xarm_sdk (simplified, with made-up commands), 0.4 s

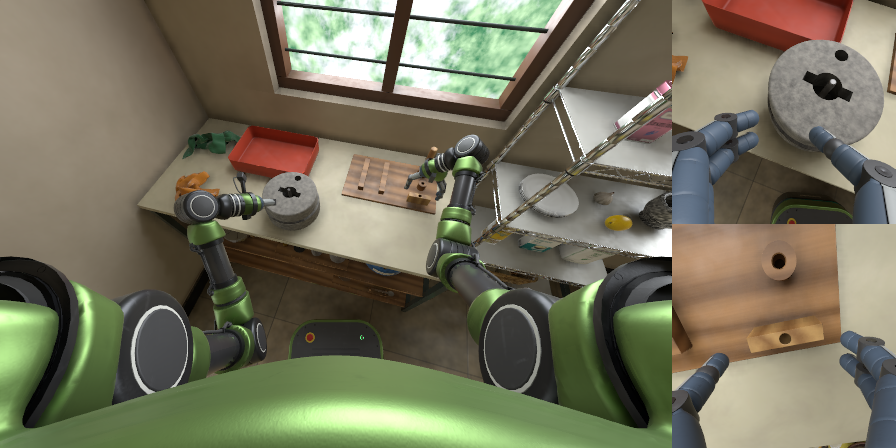R 640 -340 92, 0 0 -100, -36 -93 0, 105, tips 0 -62 145, 12 60 147, -12 61 147. L 519 250 192, 61 2 -79, 3 -100 0, 47, tips 0 33 145, 12 -32 146, -12 -32 147. Base. Camera 100 0 795, 49 0 -87, 0 -100 0
right.set_servo_cartesian([640.5, -339.6, 92.4, -180.0, -0.2, -21.0])
right.set_gripper_position(710)
right.move_thumb(0.0, -61.8, 145.3)
right.move_index(11.5, 60.4, 147.0)
right.move_middle(-11.5, 60.8, 146.6)
left.set_servo_cartesian([519.1, 249.9, 191.6, -179.9, -37.8, 1.5])
left.set_gripper_position(317)
left.move_thumb(0.0, 32.6, 145.2)
left.move_index(11.5, -31.6, 146.5)
left.move_middle(-11.5, -31.5, 146.5)
base.move(0.0, 0.0, 0.0)

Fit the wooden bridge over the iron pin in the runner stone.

right.set_servo_cartesian([640.3, -337.6, 60.7, -180.0, -0.1, -21.5])
right.set_gripper_position(713)
right.move_thumb(0.0, -62.1, 145.3)
right.move_index(11.5, 60.5, 146.6)
right.move_middle(-11.5, 61.5, 147.1)
left.set_servo_cartesian([519.1, 249.7, 191.7, -179.9, -37.8, 1.5])
left.set_gripper_position(319)
left.move_thumb(0.0, 32.9, 145.2)
left.move_index(11.5, -31.0, 146.4)
left.move_middle(-11.5, -30.9, 146.4)
